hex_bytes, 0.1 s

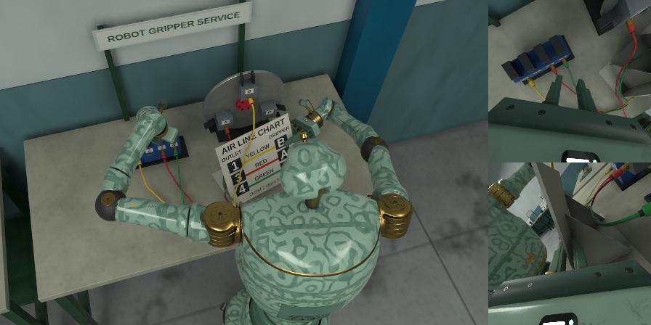R 197 1509 1020, -78 18 -60, -45 50 73, 14. L -221 1432 973, 14 94 32, 92 0 -40, 28. Base. Camera 1647, 2 85 52, 100 -3 0

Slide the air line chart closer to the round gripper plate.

800800800800800800FFF800800800800800800BE7800800800
